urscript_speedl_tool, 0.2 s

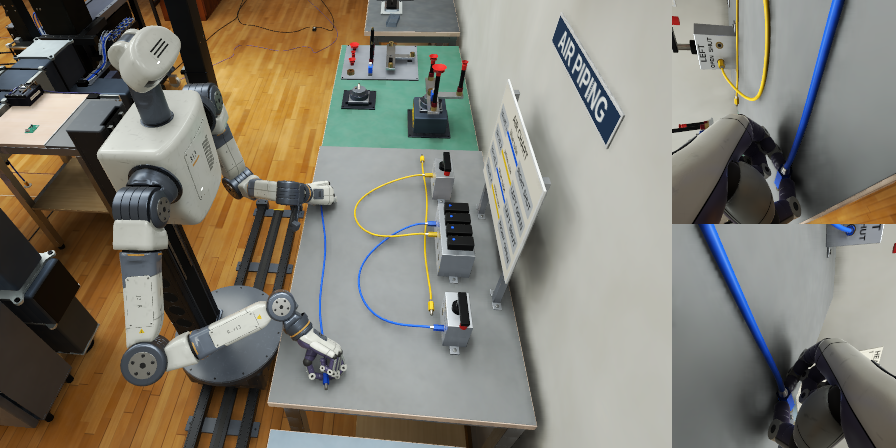R -64 1043 445, -1 71 -71, 100 5 3, 3, tips 18 34 106, 18 59 107, 6 44 65, -10 41 58, -21 40 53. L -88 1043 1088, -7 71 70, -100 -6 -5, 3, tips 18 -32 107, 18 -57 108, 7 -44 70, -10 -40 62, -21 -39 56. Base. Camera 1895, -3 73 68, 100 4 0

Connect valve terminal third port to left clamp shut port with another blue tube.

speedl(in_tool([-0.042, 0.005, -0.049, -0.15, -0.01, -0.11]), a=5) # right
rq_move(255) # right
set_thumb([0.000, -0.008, 0.003]) # right
set_index([0.000, 0.014, 0.011]) # right
set_middle([0.000, 0.005, -0.005]) # right
set_ring([-0.002, 0.004, -0.007]) # right
set_little([-0.001, 0.003, -0.007]) # right
speedl(in_tool([-0.046, -0.009, -0.049, 0.17, -0.04, 0.15]), a=5) # left
rq_move(255) # left
set_thumb([0.000, 0.000, 0.000]) # left
set_index([0.000, 0.000, 0.000]) # left
set_middle([0.000, 0.000, -0.009]) # left
set_ring([0.000, 0.000, -0.007]) # left
set_little([-0.001, 0.000, -0.006]) # left
set_base([0.000, 0.000, 0.00])
